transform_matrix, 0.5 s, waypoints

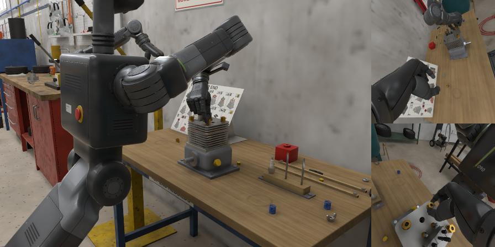R 379 -48 971, 12 -22 -97, -86 -51 1, 5, tips 15 33 124, 15 62 126, 7 45 63, -10 42 56, -22 42 51. L 411 364 1112, 0 0 -100, -50 87 0, 14, tips 16 -27 124, 15 -68 125, 6 -44 74, -10 -41 66, -22 -39 60. Base. Camera -352 -892 1233, 58 78 -24, 80 -60 -1
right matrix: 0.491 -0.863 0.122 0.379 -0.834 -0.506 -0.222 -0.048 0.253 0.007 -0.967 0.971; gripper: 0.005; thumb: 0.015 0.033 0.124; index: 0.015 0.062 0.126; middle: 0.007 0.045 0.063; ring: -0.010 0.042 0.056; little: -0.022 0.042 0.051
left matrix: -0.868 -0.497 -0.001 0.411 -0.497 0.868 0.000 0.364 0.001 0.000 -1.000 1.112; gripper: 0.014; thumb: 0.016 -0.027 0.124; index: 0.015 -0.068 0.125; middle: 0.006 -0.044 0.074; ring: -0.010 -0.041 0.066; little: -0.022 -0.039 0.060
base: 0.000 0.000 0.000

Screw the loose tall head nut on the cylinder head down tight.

right matrix: 0.935 -0.258 0.243 0.379 -0.249 -0.966 -0.071 -0.050 0.253 0.006 -0.967 0.972; gripper: 0.010; thumb: 0.015 0.029 0.124; index: 0.015 0.066 0.126; middle: 0.007 0.044 0.064; ring: -0.010 0.041 0.058; little: -0.022 0.042 0.052
left matrix: -0.871 -0.491 -0.003 0.412 -0.491 0.871 0.002 0.364 0.002 0.003 -1.000 1.112; thumb: 0.016 -0.026 0.124; middle: 0.006 -0.043 0.073; ring: -0.010 -0.041 0.065; little: -0.021 -0.039 0.060
